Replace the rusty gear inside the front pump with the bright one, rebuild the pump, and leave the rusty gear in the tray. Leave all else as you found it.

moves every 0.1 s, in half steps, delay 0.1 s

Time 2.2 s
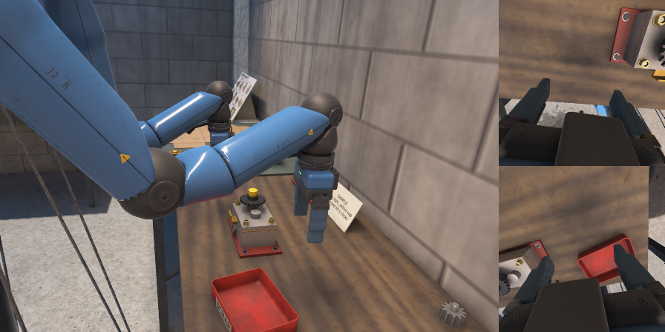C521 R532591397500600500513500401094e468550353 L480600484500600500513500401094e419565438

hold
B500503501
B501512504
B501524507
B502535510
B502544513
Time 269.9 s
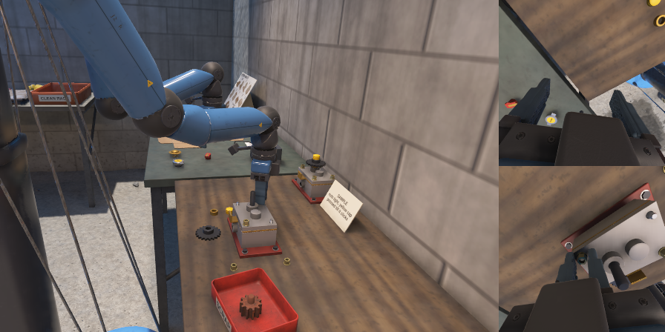C521 R512611464500600500491500400021e457538407 L470591529500600500447500415094e407550484

R500500500500384500500
R500500500500384500500
R500498500500386500500
R500498500500386500500
R500500500500386500500
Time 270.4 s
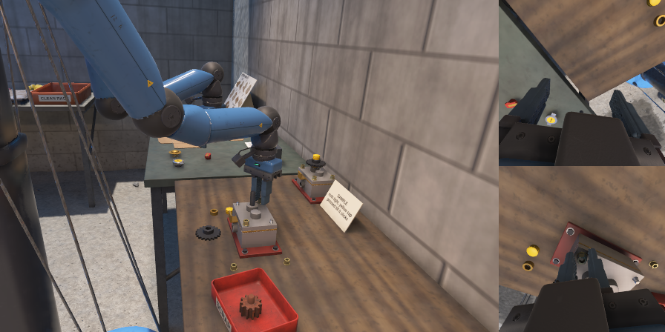C521 R512611464500600500584500446021e457538407 L470591529500600500447500415094e407550484

R500500500500386500500
R500500500500384498500
R498500500500384498500
R498500500500386500500
R500498500500386500500
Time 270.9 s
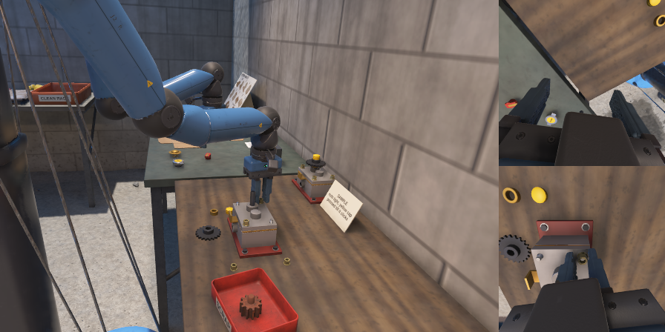C521 R511612464500600500587500550021e457538407 L470591529500600500447500415094e407550484

R500498500500384500500
R500500500500384500500
R500500500500386498500
R500500500500394498479
R498500500500434500500
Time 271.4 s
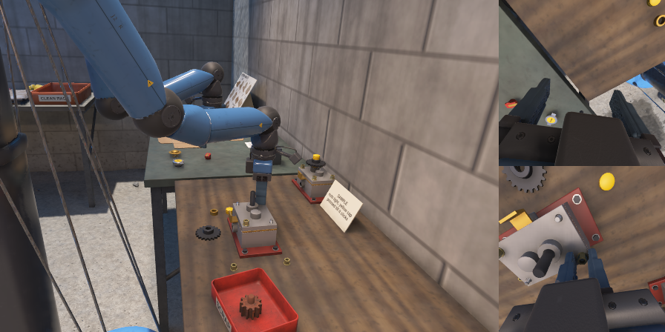C521 R511612464500600500497500600021e457538407 L470591529500600500447500415094e407550484

R500498500500476500500
hold
hold
hold
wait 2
R500500500500548500500
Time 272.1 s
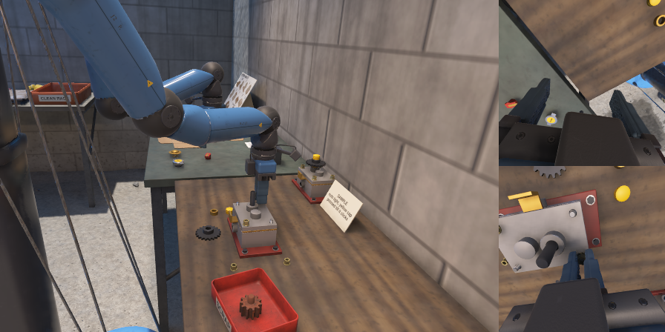C521 R511611464500600500477500597012e457538407 L470591529500600500447500415094e407550484

R500500500500598500500
R500500500500614500500
R500500500500614500500
R500500498500614500500
R500500498500614500500
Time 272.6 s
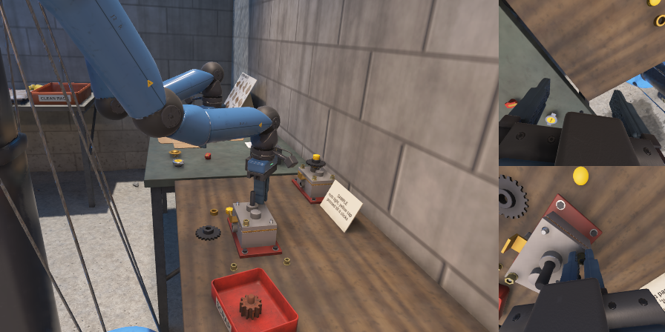C521 R511611464500600500554500584012e457538407 L470591529500600500447500415094e407550484

R500500498500616500500
R500500498500616500500
R499500498500616500500
R499500498500616500500
R499500498500614500500
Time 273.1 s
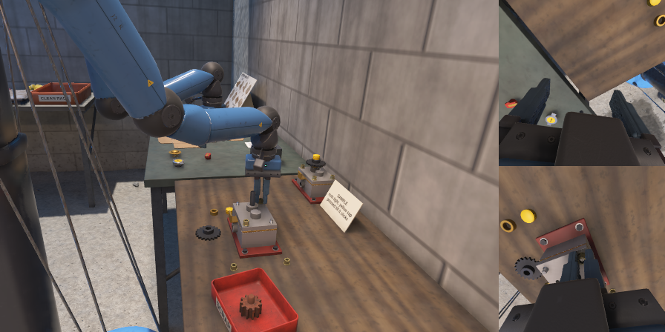C521 R512611464500600500600500491012e457537408 L470591529500600500447500415094e407550484

R499500498500614500500
R499500498500616500500
R499500498502614500500
R498500500502614500500
R498500500500616500500
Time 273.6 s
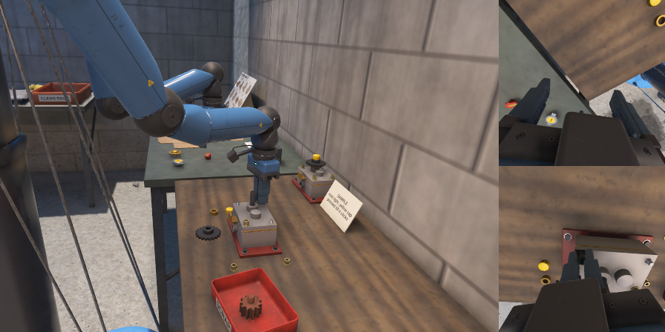C521 R512612464500600500539500408012e457537407 L470591529500600500447500415094e407550484

R498500500500616500500
R498500500500614500500
R498500500500614500500
R498500500500616500500
R498500500500616500500
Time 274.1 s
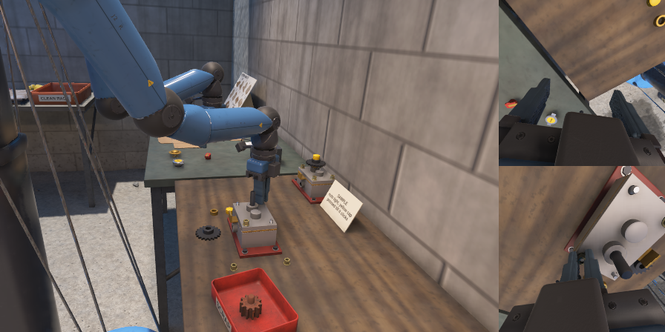C521 R512612464500600500436500423012e457537408 L470591529500600500447500415094e407550484

R498500500500614500500
R498500500500614500500
R498500500500606500510
R498500500500566500509
R500500500500524500500
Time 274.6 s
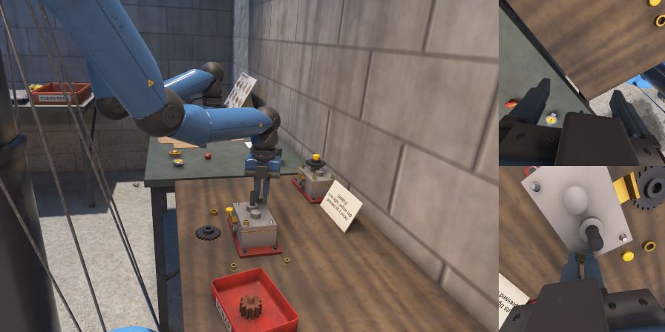C521 R512612464500600500402500519012e457537408 L470591529500600500447500415094e407550484

hold
hold
hold
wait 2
R500500500500452500500
R498500500500402500500
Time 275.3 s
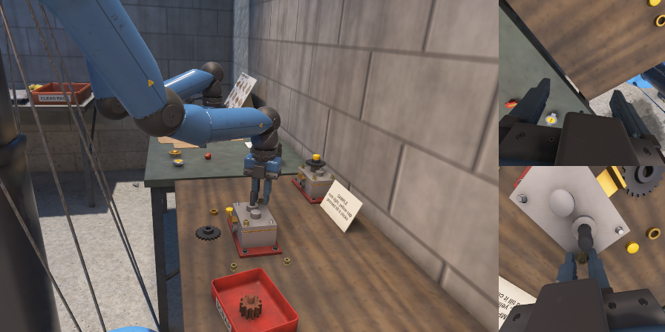C521 R512612464500600500404500529021e457537408 L470591529500600500447500415094e407550484

R498498500500386500500
R500498500500386500500
R500500500502386500500
R500500500500386500500
R500500500500384500500
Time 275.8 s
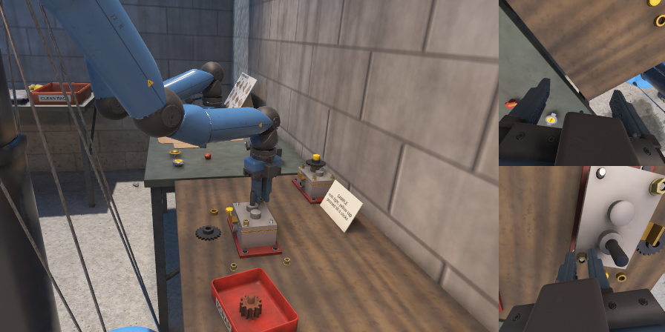C521 R511612464500600500424500435021e457537407 L470591529500600500447500415094e407550484

R500498500500384500500
R500498500500386500500
R500500500500386500500
R500500500500384500500
R500500500500386500500
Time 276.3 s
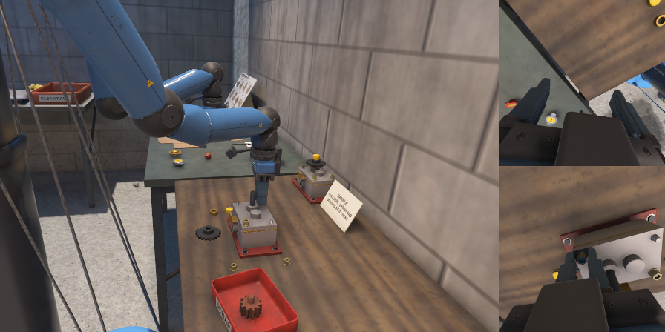C521 R511612464500600500523500403021e457537407 L470591529500600500447500415094e407550484

R500500500500386500500
R500498500500384500500
R500498500500384500500
R500500500500386500500
R498500500500386500500
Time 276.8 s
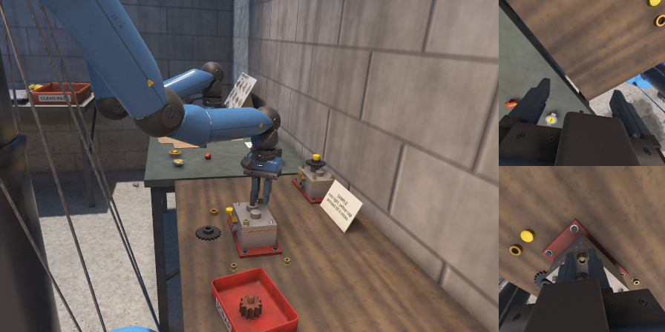C521 R512612464500600500597500476021e457537408 L470591529500600500447500415094e407550484

R498500500500386498500
R498500500500386498500
R500500498500386500500
R500498500500384500500
R500498500500384500500
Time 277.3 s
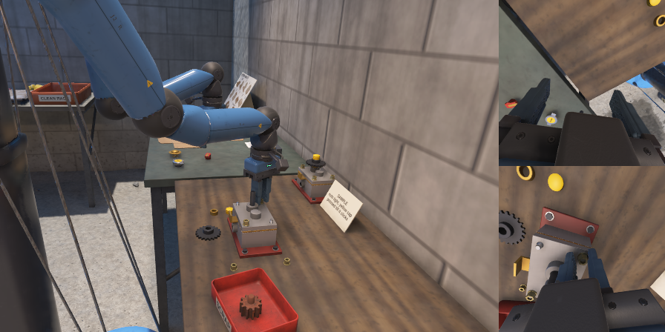C521 R511612464500600500567500575021e457538407 L470591529500600500447500415094e407550484

R500500500500386500500
R500500500500394500479
R500500500500434500500
R500500500500476500500
hold
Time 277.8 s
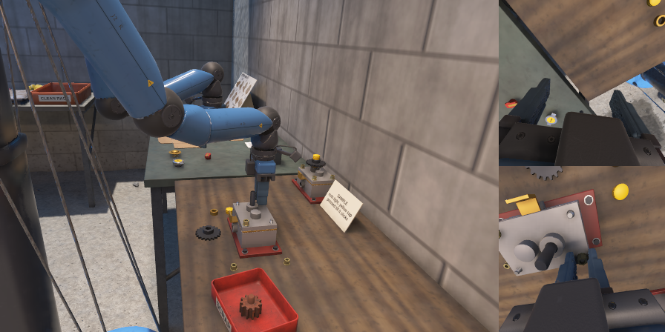C521 R511612464500600500479500598021e457537408 L470591529500600500447500415094e407550484

hold
hold
hold
hold
R500498500500548500500
R500500500500596500500
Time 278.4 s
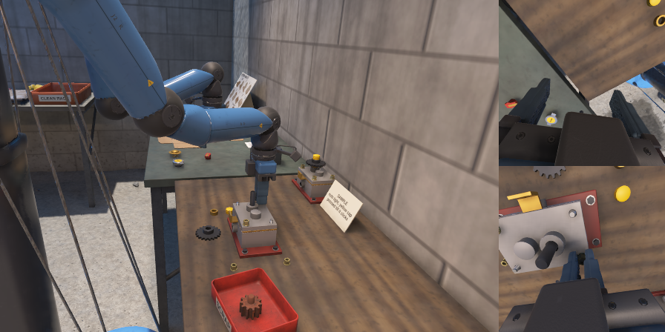C521 R511612464500600500482500598012e457537408 L470591529500600500447500415094e407550484

R500500500500612500500
R500500500500614500500
R500498498500614500500
R500498498500614500500
R499498498500614500500
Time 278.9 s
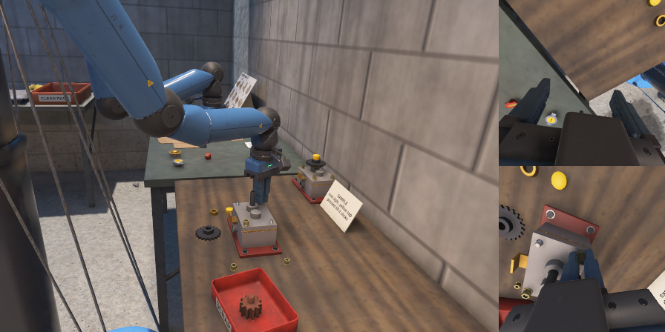C521 R512612464500600500577500563012e457537407 L470591529500600500447500415094e407550484

R499498498500614500500
R499498498500614500500
R499498498500614502500
R499498498500614502500
R499500498500614500500
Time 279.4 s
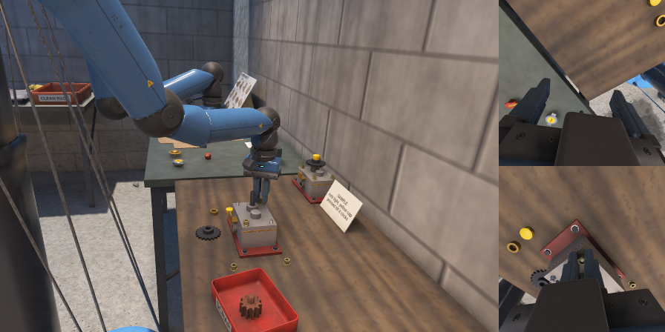C521 R512612464500600500592500462012e457538407 L470591529500600500447500415094e407550484

R499500498500614500500
R499500498500614502500
R499498498500614502500
R498498500500614500500
R498498500500614500500
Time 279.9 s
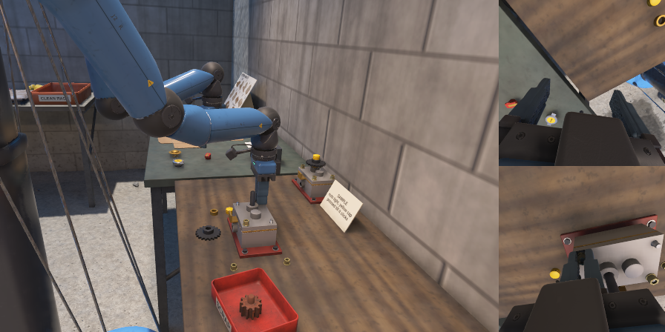C521 R512612464500600500509500400012e457537407 L470591529500600500447500415094e407550484

R498498500500614500500
R498498500500614500500
R498498500500610500500
R498498500500586500500
R498498500502560500500
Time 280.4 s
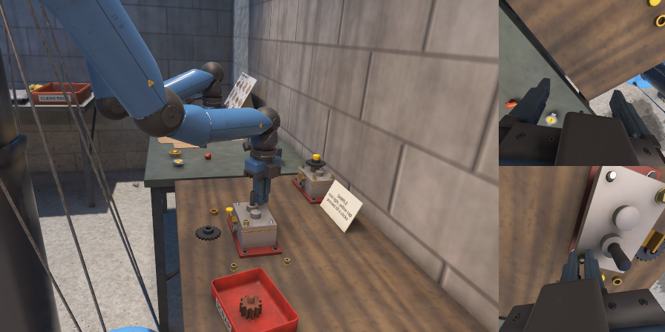C521 R512612464500600500419500441012e457537408 L470591529500600500447500415094e407550484

R498498500502534500500
hold
hold
R499498498500502500511
hold
hold
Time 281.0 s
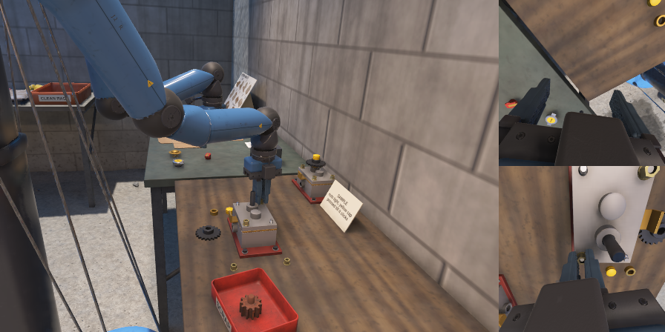C521 R512612464500600501409500459013e457538407 L470591529500600500447500415094e407550484

hold
hold
R500500500
R502496500500498500500
R502478500500490500500
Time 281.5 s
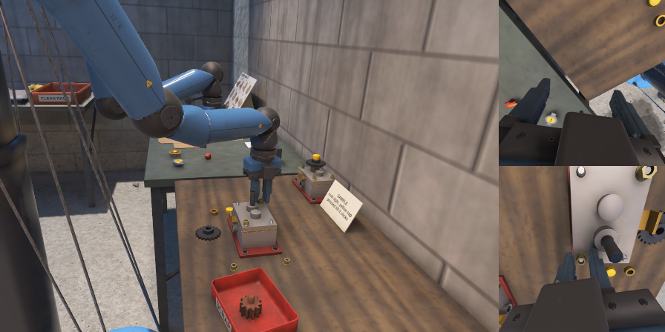C521 R511612464500600501409500459024e457538407 L470591529500600500447500415094e407550484

R501458496500480500500
R505436481498460500500
R513426462498440500500
R523446436500432500500
R531476411500432502500
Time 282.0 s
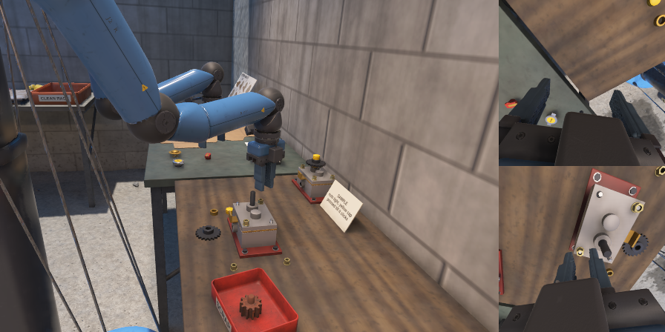C521 R514597458501600500429501429024e455539404 L470591529500600500447500415094e407550484

R535506401500432502500
R535528403500432500500
R533544409498432500500
R530556413498432500500
R528566422500432498500
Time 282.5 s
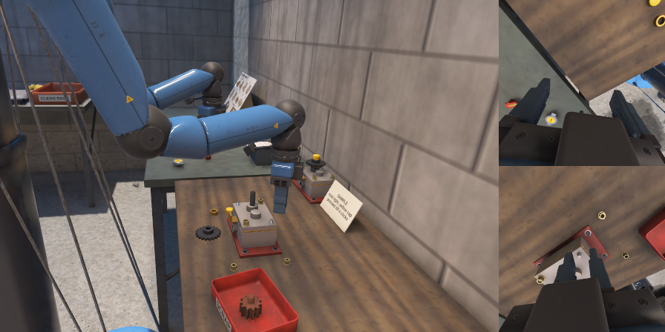C521 R523603432500600500486500401024e454543392 L470591529500600500447500415094e407550484

R524570434500436498500
R514562458498460500500
R506546481
R503524495
R500508500
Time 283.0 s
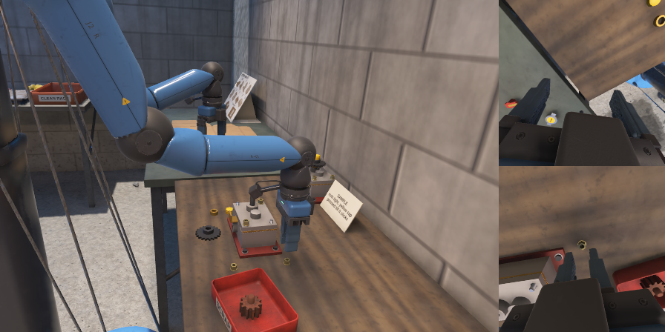C521 R527619420499600500523500403024e456543388 L470591529500600500447500415094e407550484

R500500502500500498500
hold
R498502500
R498516500
R498534500
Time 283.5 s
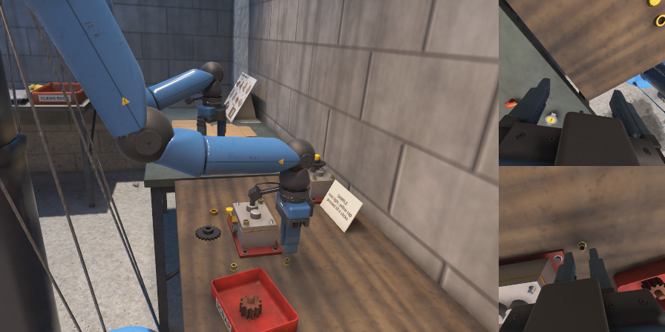C521 R527620420500600500523500403024e456543388 L470591529500600500447500415094e407550484

R500540500
R500536500
R500524500
R500516500
R500508500
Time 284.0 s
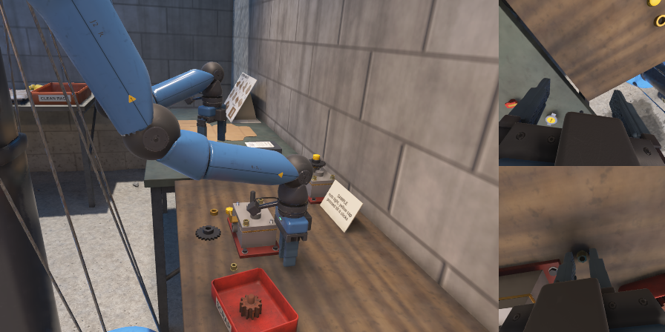C521 R527629420500600500523500403024e458542389 L470591529500600500447500415094e407550484

hold
hold
R498500500500500500476
hold
hold
hold
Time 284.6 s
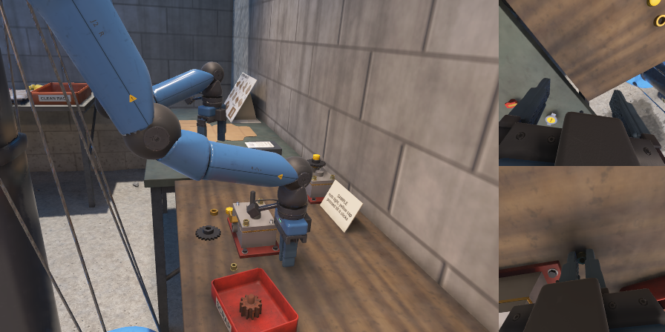C521 R527630420500600500523500403012e459542389 L470591529500600500447500415094e407550484

hold
hold
R500484500500476500500
R500470502500448500500
R497466505500422500500
R496466509500402500500
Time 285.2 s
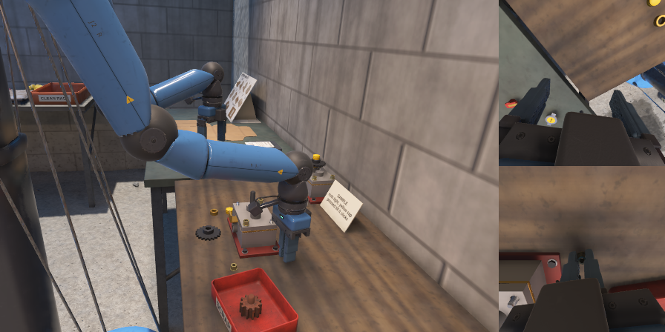C521 R527626420500600500548500412012e457543389 L470591529500600500447500415094e407550484

R493466513500394500500
R491468514498390500500
R490472518498390500500
R491472521500390500500
R489472520500390502500
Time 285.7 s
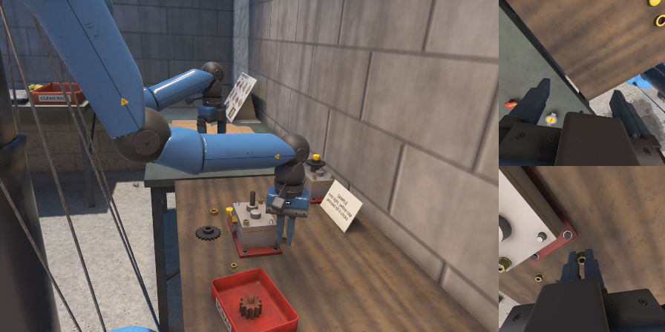C521 R525617424500600500600500494012e454544389 L470591529500600500447500415094e407550484

R489474522500390502500
R489476522500390500500
R488476524500392500500
R486478525500390500500
R486478525500390500500
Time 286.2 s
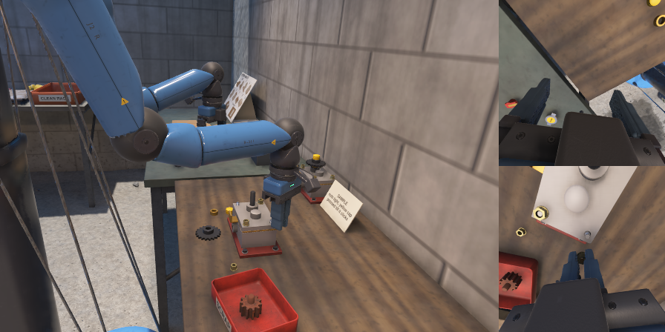C521 R522610430500600500555500583012e453544390 L470591529500600500447500415094e407550484

R486482525500390500500
R486484525501398502500
R487496522501436502500
R492506517
R496506507500496500500
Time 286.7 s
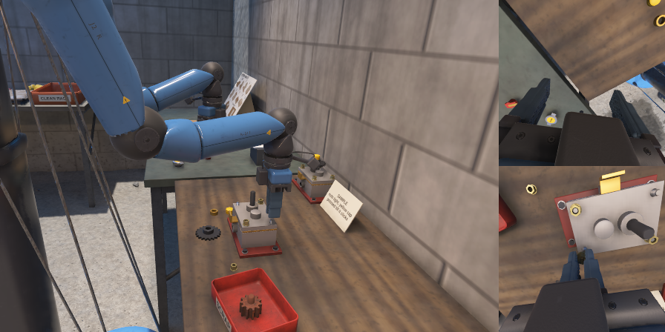C521 R518607437499600500478500597012e452544392 L470591529500600500447500415094e407550484

R500502502
hold
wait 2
R500500500
R500502500500502498500
R500506500
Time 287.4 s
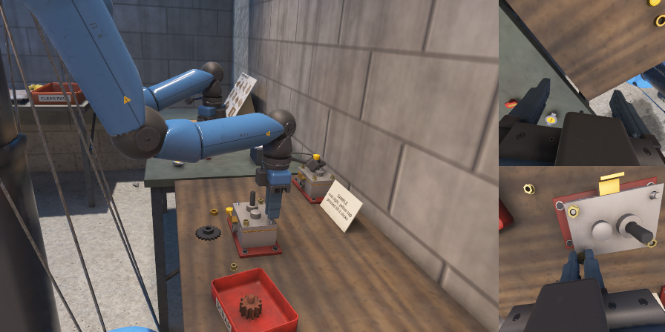C521 R518608438500600500477500597012e452544393 L470591529500600500447500415094e407550484

R500508500
R500508500
R500508500
R500508500
R500508500
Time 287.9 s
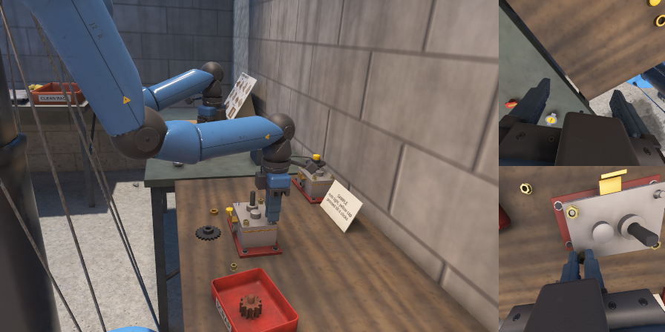C521 R518610438500600500478500598012e452544393 L470591529500600500447500415094e407550484

hold
hold
R500502500500548500500
R500502500500596500500
R500502500500614500500
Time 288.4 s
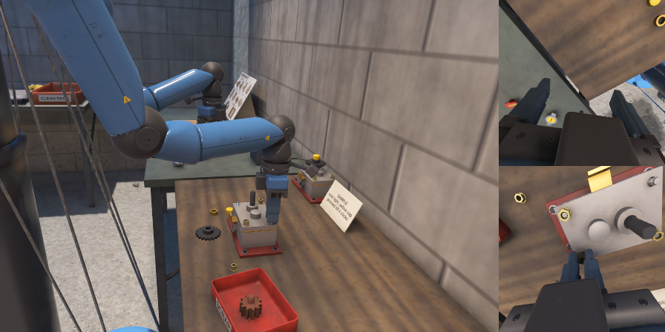C521 R518611438500600500502500600012e452544393 L470591529500600500447500415094e407550484

R500502500500616500500
R500502500500616500500
R500502500500616500500
R500502502500616500500
R500502502500616500500
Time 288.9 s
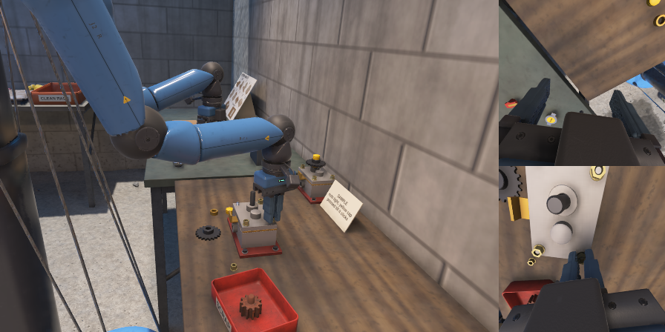C521 R518611437500600500590500544012e452544393 L470591529500600500447500415094e407550484

R500502502500616500500
R501502502500616500500
R501502502500616500500
R501502502500614500500
R501502502500616500500
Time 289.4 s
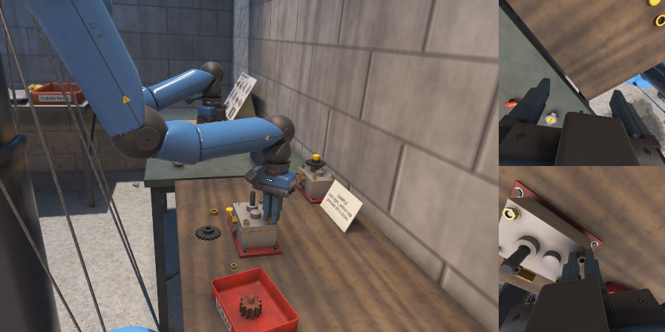C521 R518611437500600500581500441012e452544393 L470591529500600500447501415094e407550484

R502502500500616498500
R502502500500616498500
R502502500500616500500
R504502501500616500500
R504502501500616498500
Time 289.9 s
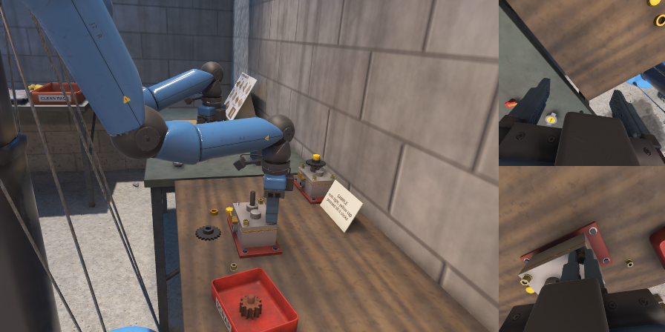C521 R517611438500600500485500401012e452544393 L470591529500600500447500415094e407550484

R502502500500616498500
R502502499500616500500
R502502499500616500500
R502502499500616498500
R502502499500616498500
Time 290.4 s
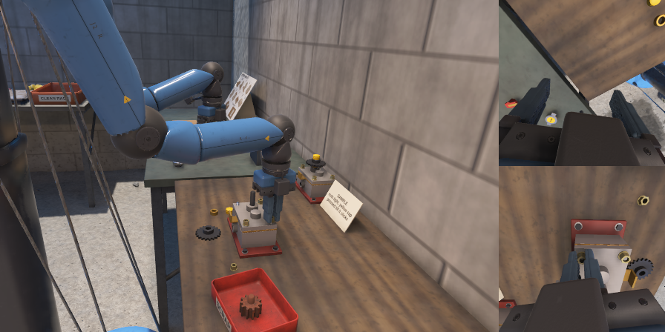C521 R518611438500600500405500468012e452544393 L470591529500600500447500415094e407550484

R502502499498608500510
R500502498498566500509
R500502498500524500500
R500502498500504500500
hold
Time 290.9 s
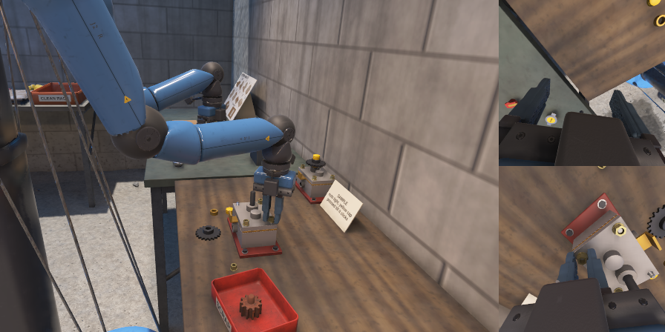C521 R518611438500600500405500530022e452544393 L470591529500600500447500415094e407550484

hold
hold
hold
R500498500500452500500
R500498500500404500500
R500498500500386500500
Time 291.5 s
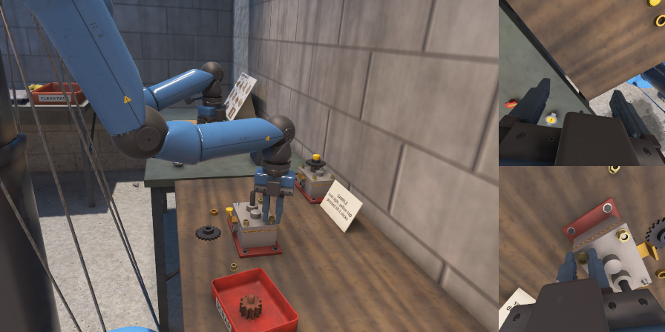C521 R518611438500600500400500505021e452544393 L470591529500600500447500415094e407550484

R498500500500384500500
R498500500500386500500
R500498500500386500500
R500498502500386500500
R500498500500386500500
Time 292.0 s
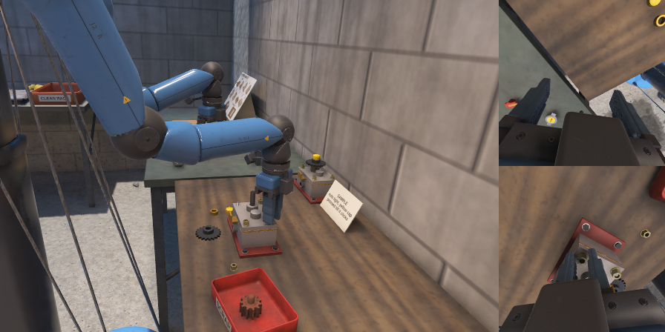C521 R518611438500600500449500414021e452544393 L470591529500600500447500415094e407550484

R500498500500384500500
R500500500500384500500
R498500500500386500500
R498500500500386500500
R500500500500384500500
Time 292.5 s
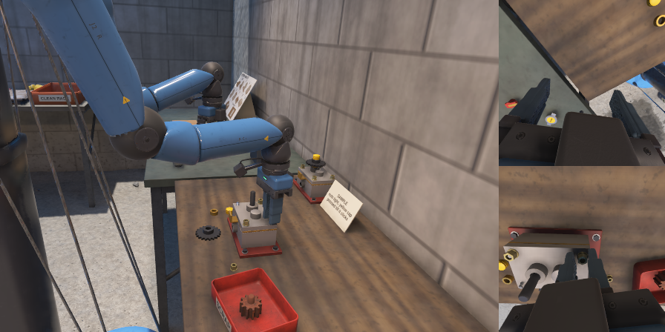C521 R517611438500600500553500415021e452544393 L470591529500600500447500415094e407550484

R500500500500384500500
R500498500500386500500
R500498500498386500500
R500500500498386500500
R500500500500384500500
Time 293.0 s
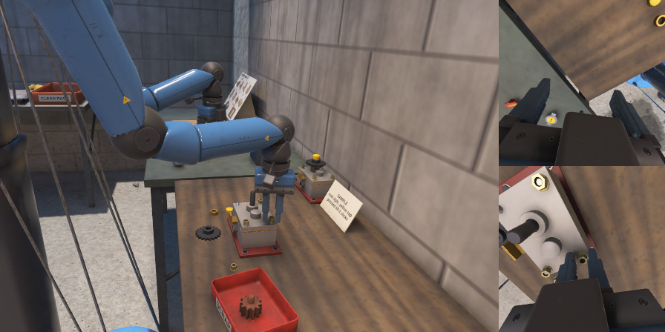C521 R518611438500600500600500508021e452544393 L470591529500600500447500415094e407550484

R500500500500384500500
R500500500500386500500
R500500500500386500500
R500498500500386500500
R500498500500386500500
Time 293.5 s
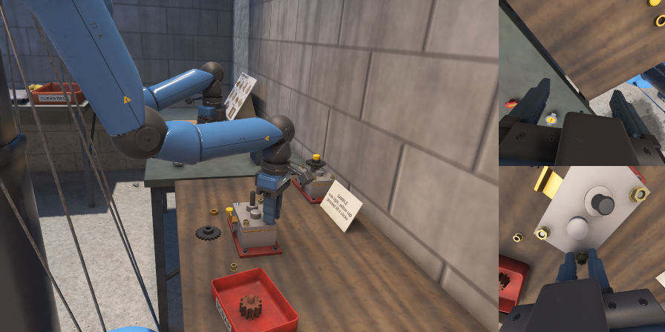C521 R518611438500600500539500592021e452544393 L470591529500600500447500415094e407550484

R498500500500392500479
R498500500500432500500
hold
hold
hold
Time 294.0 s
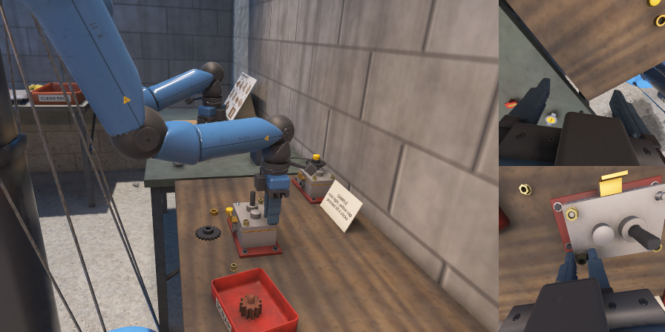C521 R517611438500600500478500597017e452544393 L470591529500600500447500415094e407550484

hold
hold
hold
R500500500500548500500
R500500500500596500500
R500500500500614500500
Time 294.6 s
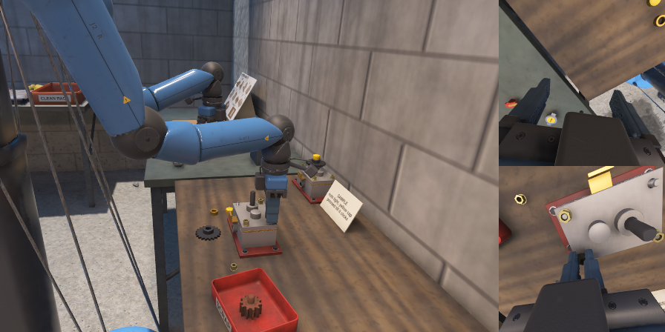C521 R517611438500600500503500600012e452544393 L470591529500600500447500415094e407550484

R500500500500614500500
R500500500500614500500
R500500500500616500500
R500500500500616500500
R500500500500614500500
